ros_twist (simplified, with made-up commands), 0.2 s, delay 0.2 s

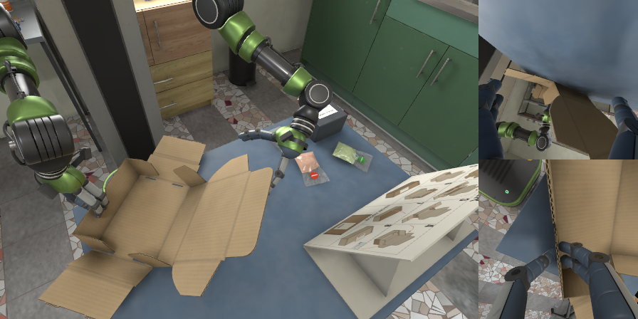R 404 -185 59, 23 21 -95, 70 65 31, 1, tips 0 -9 146, 12 9 147, -12 10 146. L 482 213 66, -26 -78 -57, 97 -19 -17, 126, tips 0 89 137, 12 -88 138, -12 -88 138. Base. Camera 852 -83 640, -53 36 -77, 53 85 3

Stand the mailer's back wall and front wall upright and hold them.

right_twist: {linear: {x: -0.021, y: 0.077, z: 0.000}, angular: {x: -0.01, y: 0.00, z: -0.41}}
right_gripper: {position: 0.000}
right_thumb: {thumb_x: 0.000, thumb_y: 0.050, thumb_z: -0.015}
right_index: {index_x: 0.000, index_y: -0.035, index_z: -0.009}
right_middle: {middle_x: 0.000, middle_y: -0.004, middle_z: -0.006}
left_twist: {linear: {x: 0.000, y: 0.000, z: 0.000}, angular: {x: 0.00, y: 0.00, z: 0.00}}
left_gripper: {position: 0.126}
left_thumb: {thumb_x: 0.000, thumb_y: 0.000, thumb_z: 0.000}
left_index: {index_x: 0.000, index_y: 0.000, index_z: 0.000}
left_middle: {middle_x: 0.000, middle_y: 0.000, middle_z: 0.000}
cmd_vel: {linear: {x: 0.000, y: 0.000}, angular: {z: 0.00}}
